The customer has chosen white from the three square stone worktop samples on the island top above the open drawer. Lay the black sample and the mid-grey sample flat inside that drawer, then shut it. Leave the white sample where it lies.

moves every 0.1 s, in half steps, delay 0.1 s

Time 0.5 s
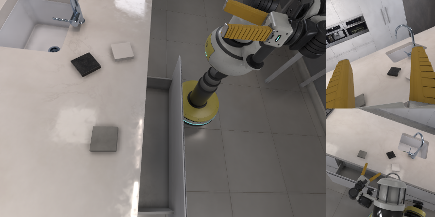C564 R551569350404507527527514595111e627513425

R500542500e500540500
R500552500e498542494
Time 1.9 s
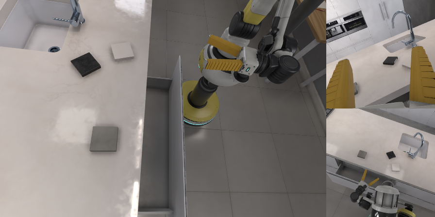C564 R551601350404507527527514595111e627543425

R500542500e500542502
R500542500e500542502
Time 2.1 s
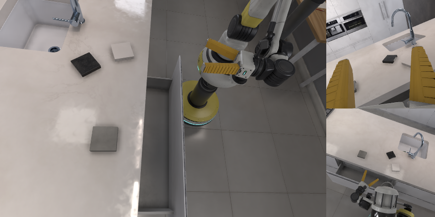C564 R551606350404507527527514595111e627547425

R500540500e500542502
R500540502e500542502
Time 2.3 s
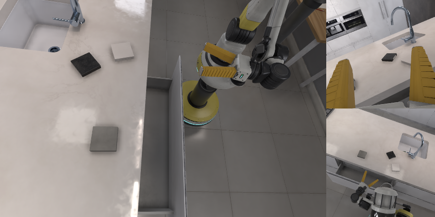C564 R551610350404507527527514595111e627552424

R500538500e500542504
R500530500e501542508
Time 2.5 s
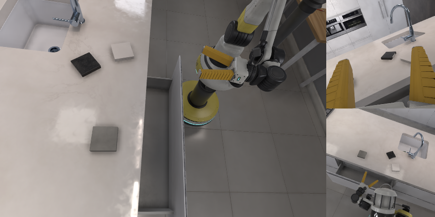C564 R551615350404507527527514595111e627556425

R500518500e501526508
hold
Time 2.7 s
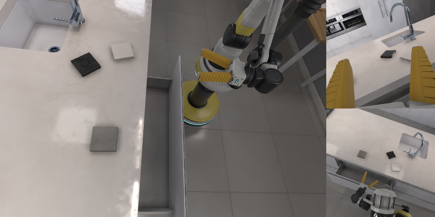C564 R551618350404507527528514595111e627562426

hold
hold
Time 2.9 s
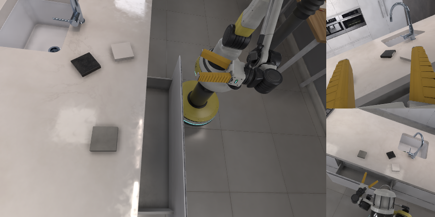C564 R551618350404507527527514595111e627562426

hold
R481508507480506496500
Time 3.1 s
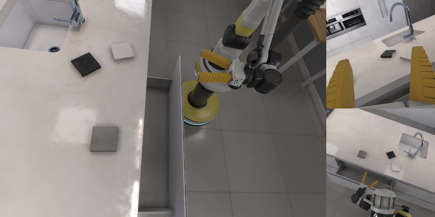C564 R551618350404507527527514595111e627562426

R459518513460512493500
R438526519441520489500
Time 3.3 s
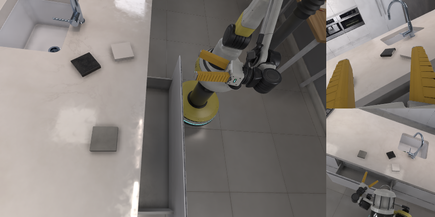C564 R547619351405513529532526591111e627562426

R428530520427526488500
R422532524421532490500
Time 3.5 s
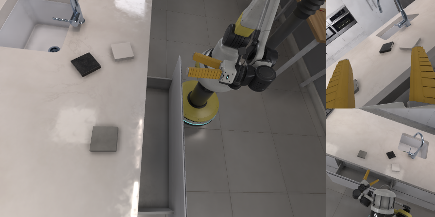C564 R541622353408521533539542582111e626562426

R424532524422536492500
R426530522424540494500
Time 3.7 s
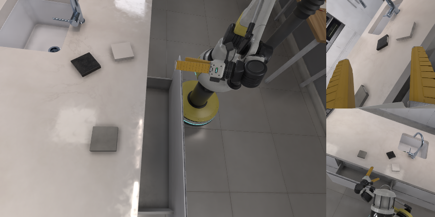C564 R531626356415537537552565556111e625562426

R428528520424544496500
R430528521428548498500
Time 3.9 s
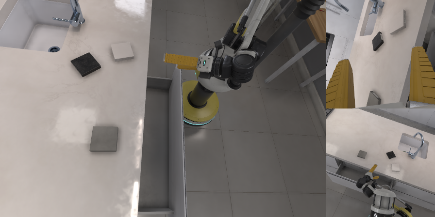C564 R523629358421548538559576527111e623562425

R430528521428552500500
R430528521430554500500
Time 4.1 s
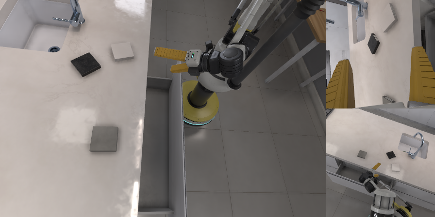C564 R518631360427556539561579503111e622562424

R434526521432554503500
R434526519434556503500
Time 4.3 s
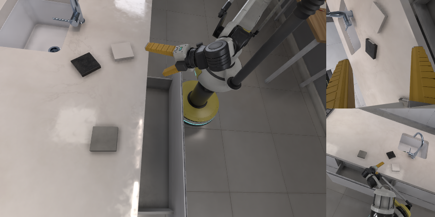C564 R511634362434565538558576471111e619563422

R434526519436558503500
R432526519438560503500
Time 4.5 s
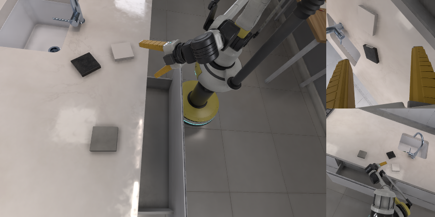C564 R504637364441573535548566442111e616564421

R434526517439562505500
R436526517439564505500
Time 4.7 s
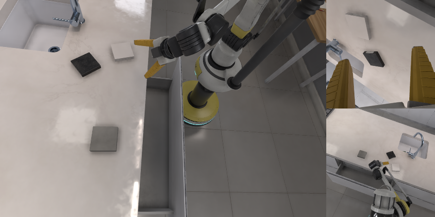C564 R495640367449581529526547416111e609565419

R436524519442564503500
R436524519444564504500
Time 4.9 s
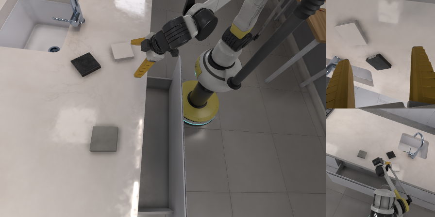C564 R490643368452584525509532406111e607565419

R436524517444566504500
R436524517444568502500
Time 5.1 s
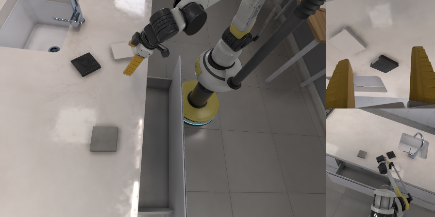C564 R483645370456588518486513402111e603567419

R436524517444568502500
R436524517446568500500
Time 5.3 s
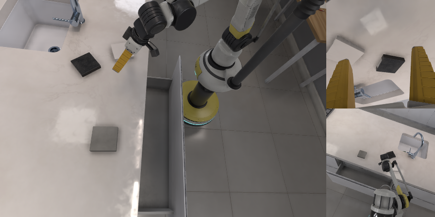C564 R474648373460591508455488412111e596569419

R438522517446566498500
R436522517446568498500
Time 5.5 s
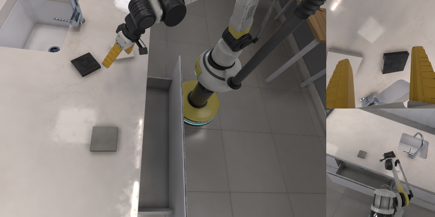C564 R470650374462592502440477424111e594570419

R434524517446568498500
R435524515446568496500
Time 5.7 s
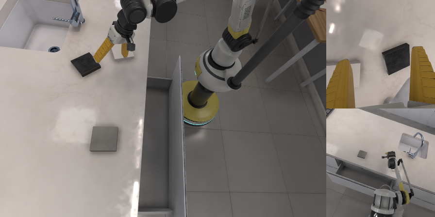C564 R461653376462592492419462454111e587572420

R436522517446568494500
R436522517446566492500
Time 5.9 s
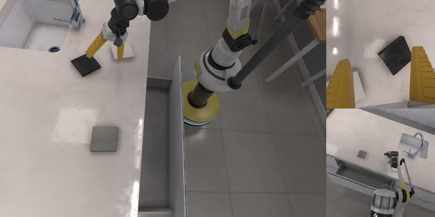C564 R454656378461591483410458484111e583575422

R436522517445566490500
R436524519445564488500
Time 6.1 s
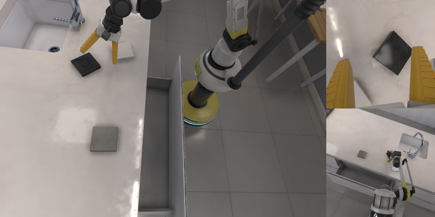C564 R447658380459588475409462515111e578577423

R436522519445564488500
R436522517445562488500
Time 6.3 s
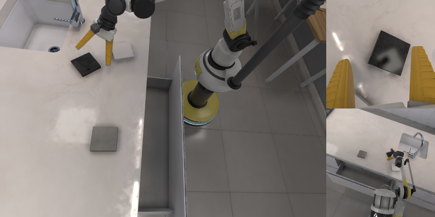C564 R442660381457585469412469536111e576579424

R441520515447556486500
R453516512457544489500
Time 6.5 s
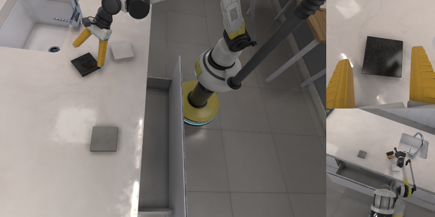C564 R436662383454581463422483560111e572581425

R465512509471532492500
R484506503484516497500
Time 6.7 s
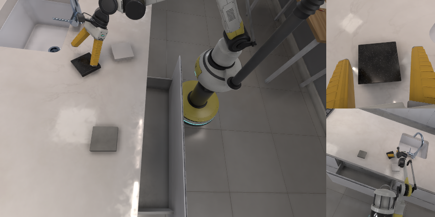C564 R430664385451576458433498574111e567585427

R496502502494506500500
R500500502
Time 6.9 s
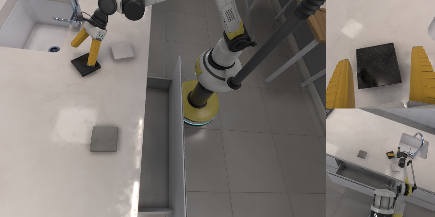C564 R429664385450575457435500576111e567585427

hold
R500502498
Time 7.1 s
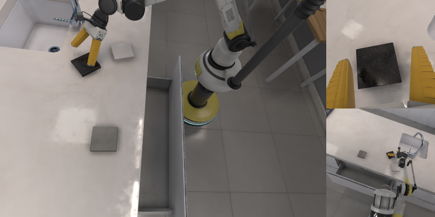C564 R429664385450575457435500576111e567585427

R505516484
R508530473
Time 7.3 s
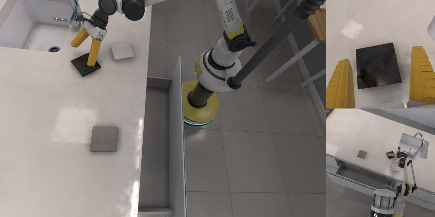C564 R430665385450575457435500576111e567585427

R500538472
R491536481
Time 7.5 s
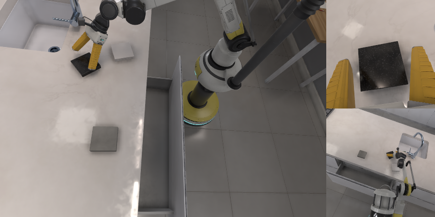C564 R430669381450575457435500576111e566587426

R487532487
R489528491
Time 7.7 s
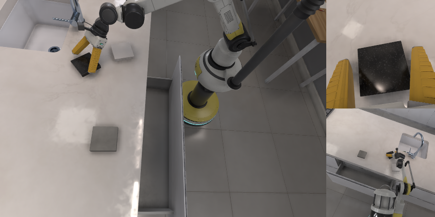C564 R429672380450575457435500576111e565588425

R494516496
hold
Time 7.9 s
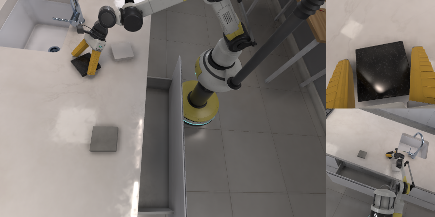C564 R428675379450575457435500576111e562590424

hold
R500500500502500500474
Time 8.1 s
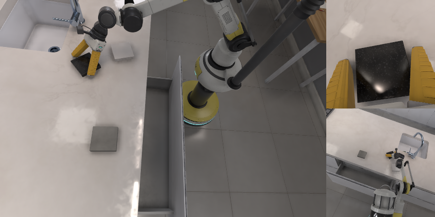C564 R428675379450575457435500576111e562590424

hold
hold
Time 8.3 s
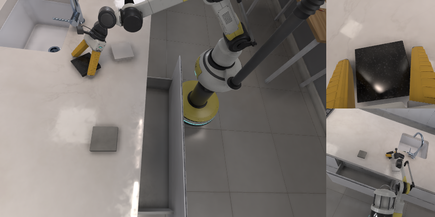C564 R428675379450575458435499576111e562590424

hold
hold
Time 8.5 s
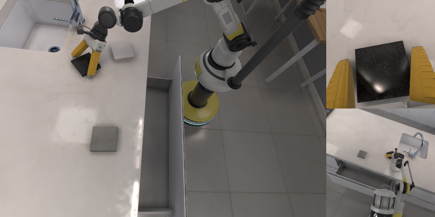C564 R428675379450575458435499576111e562590424

hold
hold
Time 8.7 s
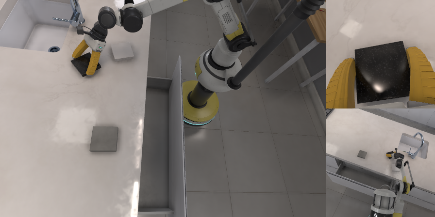C564 R428675379450575458435499576096e562590424

hold
R504486500
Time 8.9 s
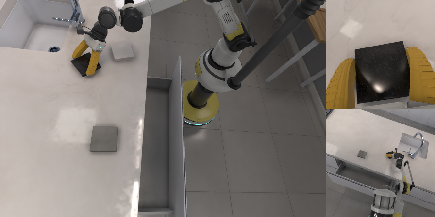C564 R428675379450575458435499576096e562590424

R512466503
R524452500
